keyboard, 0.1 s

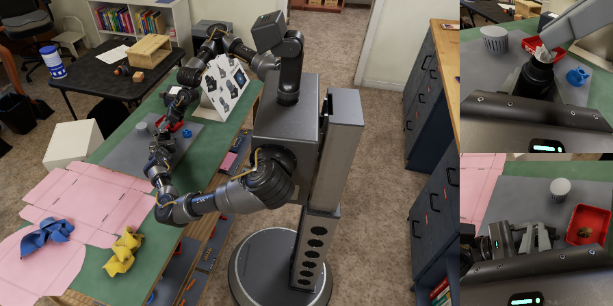R -345 851 1080, -68 74 -1, -1 0 100, 9. L -348 929 1076, -12 33 94, 99 0 13, 58. Base. Camera 968, -3 69 72, 100 4 0

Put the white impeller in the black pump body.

R> x9 L> x12
